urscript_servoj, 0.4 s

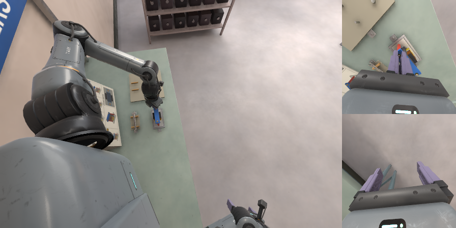R joints -4 -6 5 106 59 -94 72, 398 -279 52, 18 15 -97, 68 -73 1, 94. L joints 5 80 -40 124 -66 -27 -36, 259 393 97, 0 0 -100, 38 -93 0, 9. Torso joints 526. Base. Head 62 69. Camera 186 50 833, 17 32 -93, 88 -47 0
servoj([-0.0740, -0.1132, 0.0826, 1.8514, 1.0335, -1.6364, 1.2606]) # right
rq_move(0) # right
servoj([0.0881, 1.4013, -0.6896, 2.1558, -1.1451, -0.4665, -0.6327]) # left
rq_move(230) # left
set_torso([0.526])
set_base([0.000, 0.000, 0.0000])
set_head([1.0844, 1.1995])

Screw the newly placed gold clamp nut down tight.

servoj([0.1163, 1.4090, -0.7221, 2.1535, -1.1350, -0.4554, -1.4966]) # left
rq_move(239) # left
set_head([1.0819, 1.1993])
